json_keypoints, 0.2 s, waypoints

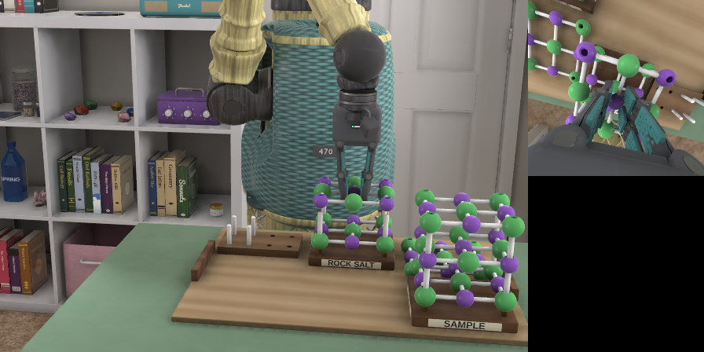R 648 19 128, 0 0 -100, -12 -99 0, 20. Camera 1872 -120 490, -96 -1 -27, -2 100 1
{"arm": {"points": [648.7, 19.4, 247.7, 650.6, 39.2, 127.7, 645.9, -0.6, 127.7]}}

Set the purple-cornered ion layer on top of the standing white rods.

{"arm": {"points": [648.8, 19.2, 239.5, 649.6, 29.2, 119.5, 647.3, 9.2, 119.5]}}
